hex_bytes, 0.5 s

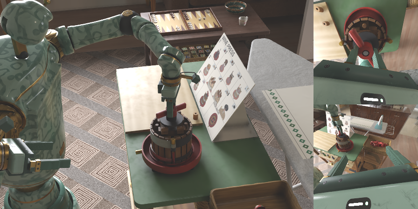R -264 721 779, 82 38 43, 54 -26 -80, 110. L 28 946 1241, 0 100 0, -22 0 -97, 39. Base. Camera 1172, -2 60 80, 100 3 0

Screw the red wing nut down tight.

8008008008008008000007FF7FE8017F3816B57FEF800800800
